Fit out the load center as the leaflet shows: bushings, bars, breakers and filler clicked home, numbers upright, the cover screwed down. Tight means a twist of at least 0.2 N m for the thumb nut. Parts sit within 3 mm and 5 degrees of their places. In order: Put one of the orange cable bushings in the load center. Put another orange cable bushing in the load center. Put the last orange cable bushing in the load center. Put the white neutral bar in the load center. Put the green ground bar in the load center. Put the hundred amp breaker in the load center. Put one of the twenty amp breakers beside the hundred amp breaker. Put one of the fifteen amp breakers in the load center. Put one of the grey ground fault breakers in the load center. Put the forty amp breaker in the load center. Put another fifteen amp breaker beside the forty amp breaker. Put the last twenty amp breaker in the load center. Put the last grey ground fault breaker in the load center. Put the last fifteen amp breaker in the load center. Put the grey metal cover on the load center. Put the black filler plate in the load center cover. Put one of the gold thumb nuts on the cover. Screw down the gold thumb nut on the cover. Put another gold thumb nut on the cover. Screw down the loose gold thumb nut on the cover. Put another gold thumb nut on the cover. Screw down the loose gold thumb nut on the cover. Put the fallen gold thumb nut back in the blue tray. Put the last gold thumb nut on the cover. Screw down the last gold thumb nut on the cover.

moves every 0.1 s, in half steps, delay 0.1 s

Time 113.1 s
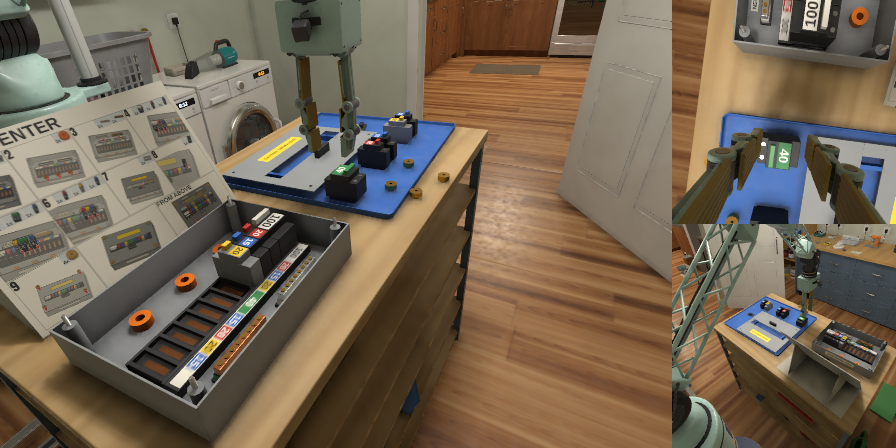C534 R493570431499600499412500547060e406414468

R519536526
R507532510
R501524503
R500512500
hold
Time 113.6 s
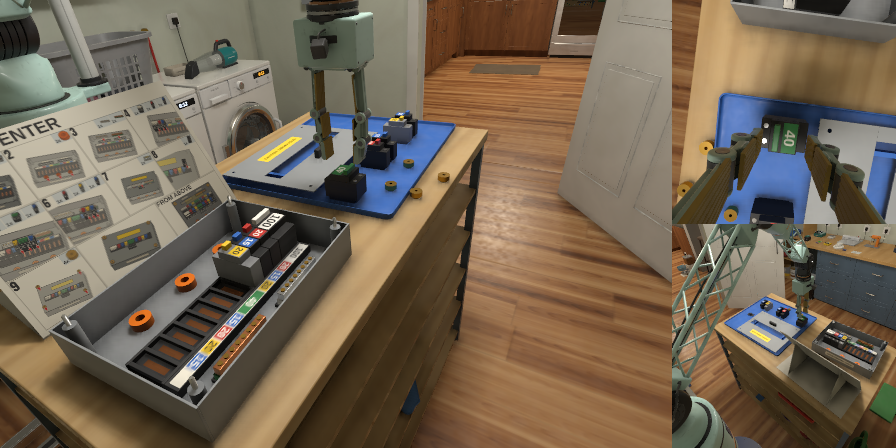C534 R497578438499600499412500547060e412419470

hold
hold
R500512500
R500524500
R500534500
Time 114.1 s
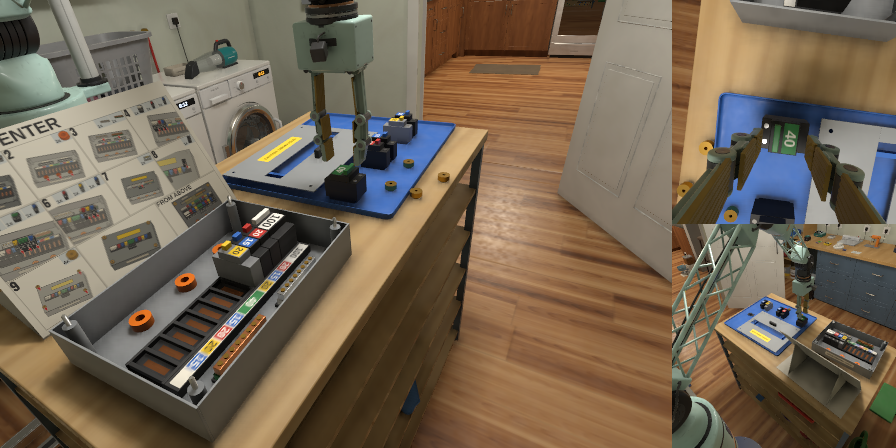C534 R498579438500600500412500547060e412420470

R500534500
R499528502
R500522500
hold
R500502500
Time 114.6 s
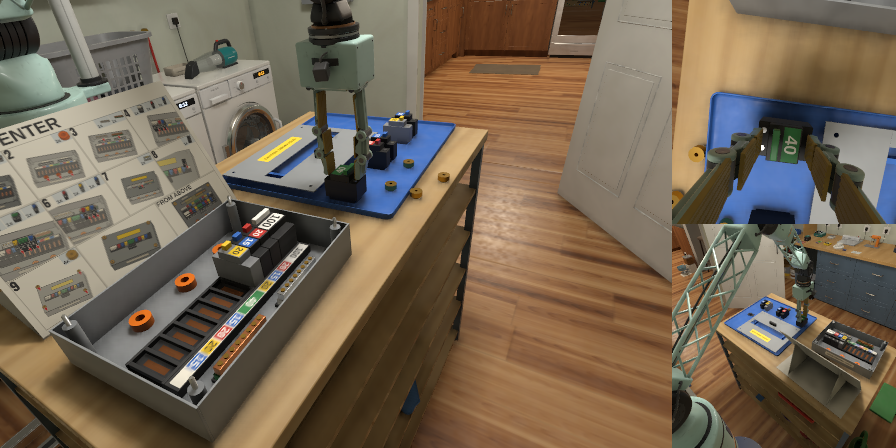C534 R498586438500600500412500547060e414424469

hold
R500500500500500500460
R500500500500500500460
R500500500500500500460
R500500500500500500460
